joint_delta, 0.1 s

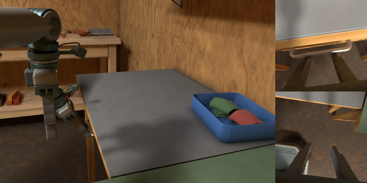R joints 110 61 -105 112 -80 89 50, 539 -362 892, 0 0 -100, -1 -100 0, 52. L joints 85 10 -113 98 46 -72 105, 663 -28 677, 55 0 -84, 1 -100 1, 54. Torso joints 566. Base. Camera 566 -939 1203, 31 88 -35, 95 -32 3

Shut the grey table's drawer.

L503500496510493496508499
